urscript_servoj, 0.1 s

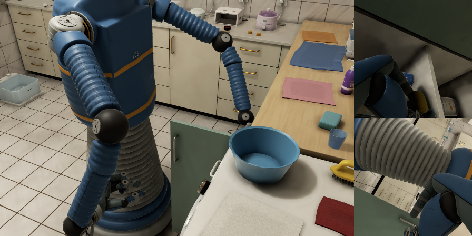R joints 71 31 -14 83 -115 100 -105, 327 -356 659, 64 75 -14, -76 65 0, 14, tips 27 48 198, 28 104 200, 11 71 119, -18 65 106. L joints 67 19 55 60 -24 13 -101, 800 141 517, 50 20 -84, -39 92 -2, 17, tips 25 -44 199, 28 -103 201, 11 -70 118, -18 -65 105. Torso joints 269. Camera 912 -1199 1669, -36 76 -54, 90 43 0
servoj([1.2336, 0.5436, -0.2410, 1.4555, -2.0095, 1.7510, -1.8298]) # right
rq_move(232) # right
set_thumb([0.027, 0.048, 0.198]) # right
set_index([0.028, 0.104, 0.200]) # right
set_middle([0.011, 0.071, 0.119]) # right
set_ring([-0.018, 0.065, 0.106]) # right
servoj([1.1608, 0.3357, 0.9570, 1.0413, -0.4146, 0.2316, -1.7700]) # left
rq_move(227) # left
set_thumb([0.025, -0.044, 0.199]) # left
set_index([0.028, -0.103, 0.201]) # left
set_middle([0.011, -0.070, 0.118]) # left
set_ring([-0.018, -0.065, 0.105]) # left
set_torso([0.269])

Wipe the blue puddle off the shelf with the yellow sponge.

servoj([1.2342, 0.5437, -0.2414, 1.4570, -2.0093, 1.7505, -1.8306]) # right
rq_move(231) # right
set_thumb([0.027, 0.048, 0.197]) # right
servoj([1.1941, 0.2621, 0.8539, 1.0055, -0.2584, 0.3036, -1.7516]) # left
rq_move(252) # left
set_thumb([0.026, -0.049, 0.198]) # left
set_index([0.029, -0.096, 0.200]) # left
